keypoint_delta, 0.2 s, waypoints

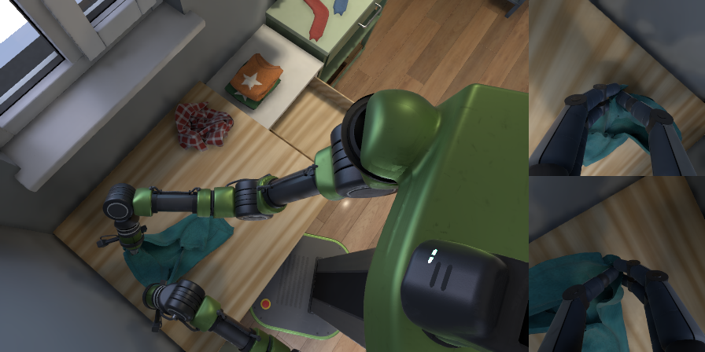R -393 1048 92, -36 93 -9, -45 -9 89, 0, tips 0 -6 145, 12 4 147, -12 5 147. L -268 1043 -70, -15 99 -7, -98 -14 14, 0, tips 0 7 145, 12 -4 146, -12 -5 147. Base. Camera 1918, 3 96 28, 100 -3 0

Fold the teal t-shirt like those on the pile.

R501496506499500500499500501t500527484i500479489m500478488 L496497503496499500505500499t500475485i500520489m500521489 B500500500
